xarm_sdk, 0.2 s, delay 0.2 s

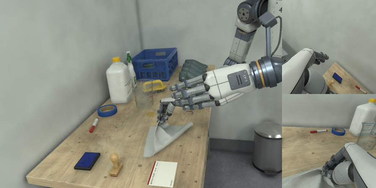R 414 -334 80, 53 -7 -85, 21 -95 22, 0, tips 15 40 124, 21 50 126, 5 48 126, -13 47 122, -27 49 109. L 508 24 364, 11 -92 -37, -99 -11 -2, 96, tips 15 12 123, 21 -106 124, 4 -106 125, -13 -107 122, -28 -104 102. Camera 849 467 568, -38 -85 -36, -89 45 -12
right.set_servo_cartesian([413.8, -334.4, 80.4, 165.7, -29.1, 19.7])
right.set_gripper_position(0)
right.move_thumb(14.5, 40.1, 124.4)
right.move_index(21.0, 50.1, 125.6)
right.move_middle(4.7, 48.4, 125.5)
right.move_ring(-12.5, 46.8, 122.1)
right.move_little(-27.5, 48.7, 109.3)
left.set_servo_cartesian([507.7, 24.2, 363.9, -176.1, -68.3, -87.1])
left.set_gripper_position(850)
left.move_thumb(15.0, 12.0, 123.1)
left.move_index(21.1, -105.6, 124.2)
left.move_middle(4.0, -106.2, 125.3)
left.move_ring(-12.6, -106.9, 121.5)
left.move_little(-28.2, -104.4, 102.2)

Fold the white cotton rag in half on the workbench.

right.set_servo_cartesian([448.3, -358.8, 56.9, 157.1, -24.9, 35.6])
right.set_gripper_position(2)
right.move_thumb(21.5, 82.6, 99.4)
right.move_index(18.3, 25.2, 112.6)
right.move_middle(5.7, 35.4, 118.5)
right.move_ring(-12.5, 47.2, 122.0)
right.move_little(-27.4, 48.7, 109.3)
left.set_servo_cartesian([507.7, 24.3, 363.8, -176.2, -68.3, -87.1])
